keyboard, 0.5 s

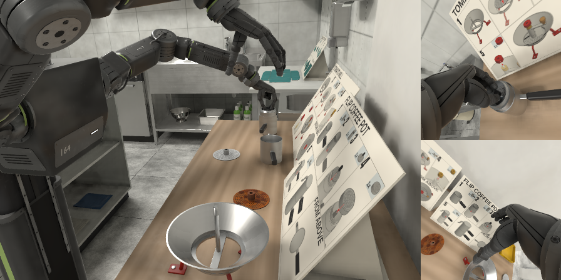R 79 106 613, 0 100 0, 97 0 -22, 81, tips 13 -10 103, 18 89 104, 3 89 105, -11 90 102, -24 88 86. L 207 353 1184, 6 100 4, -99 6 -11, 11, tips 14 -27 104, 21 -52 106, 5 -51 105, -9 -36 47, -19 -35 43. Base. Camera 461, -2 38 93, 100 6 0

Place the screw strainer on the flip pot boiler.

L> r16 z7 thumb -1 2 0 index -1 -1 0 middle 0 -2 0 ring 0 1 6 little 1 1 4
